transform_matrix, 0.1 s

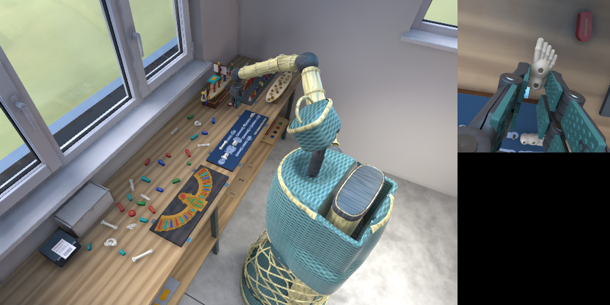R 841 -495 73, 1 0 -100, 9 -100 0, 20. Base. Camera -178 785 1348, 44 -52 -73, -76 -65 1
matrix: 0.996 0.089 0.013 0.841 0.089 -0.996 0.003 -0.495 0.013 -0.002 -1.000 0.073; gripper: 0.020
base: 0.000 0.000 0.000

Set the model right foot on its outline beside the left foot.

matrix: 0.998 -0.068 0.006 0.824 -0.068 -0.998 0.007 -0.498 0.005 -0.007 -1.000 0.079; gripper: 0.016
